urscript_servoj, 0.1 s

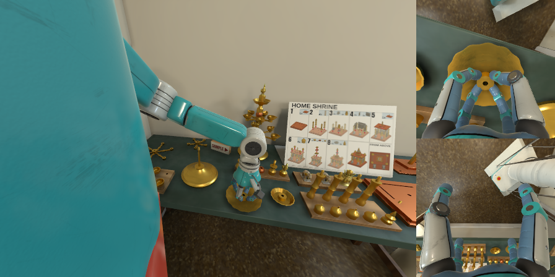R joints 64 47 -70 137 75 -94 6, 276 -151 251, 0 0 -100, -8 100 0, 126, tips 0 -73 123, 72 0 123, 0 72 123, -72 0 123. L joints 31 47 -58 90 53 -72 66, 397 308 16, 0 1 -100, -94 -35 0, 21, tips 0 18 123, 18 0 123, 0 -17 123, -17 0 123. Torso joints 559. Base. Head 60 28. Camera 122 79 421, 44 76 -47, 87 -50 0
servoj([1.1119, 0.8175, -1.2190, 2.3894, 1.3041, -1.6384, 0.0963]) # right
rq_move(0) # right
set_thumb([0.000, -0.073, 0.123]) # right
set_index([0.072, 0.000, 0.123]) # right
set_middle([0.000, 0.072, 0.123]) # right
set_ring([-0.072, 0.000, 0.123]) # right
servoj([0.5388, 0.8253, -1.0106, 1.5695, 0.9314, -1.2605, 1.1453]) # left
rq_move(212) # left
set_thumb([0.000, 0.018, 0.123]) # left
set_index([0.018, 0.000, 0.123]) # left
set_middle([0.000, -0.017, 0.123]) # left
set_ring([-0.017, 0.000, 0.123]) # left
set_torso([0.559])
set_base([0.000, 0.000, 0.0000])
set_head([1.0482, 0.4922])

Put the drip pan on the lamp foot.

servoj([1.1115, 0.8182, -1.2191, 2.3907, 1.3034, -1.6383, 0.0969]) # right
servoj([0.5443, 0.8466, -0.9991, 1.6113, 0.9426, -1.2865, 1.1585]) # left
rq_move(241) # left
set_thumb([0.000, 0.008, 0.118]) # left
set_index([0.003, 0.000, 0.116]) # left
set_middle([0.000, -0.003, 0.116]) # left
set_ring([-0.003, 0.000, 0.116]) # left
set_base([0.000, 0.000, -0.0001])
